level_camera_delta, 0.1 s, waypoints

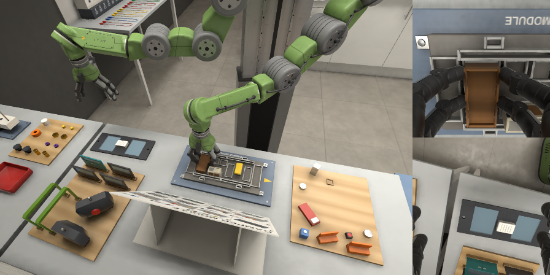R -497 573 776, 0 100 0, 100 0 0, 126, tips 18 -74 147, 18 74 147, -18 74 147, -18 -74 147. L -53 726 537, 0 100 0, 95 0 -30, 33, tips 18 25 146, 18 -24 146, -18 -24 146, -18 26 146. Base. Camera 776, -5 74 67, 100 6 0

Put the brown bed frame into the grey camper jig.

R500500500500500500500i500500500m500500500 L500503501502499500505t500503500i500497500m500497500r500503500 B501500500
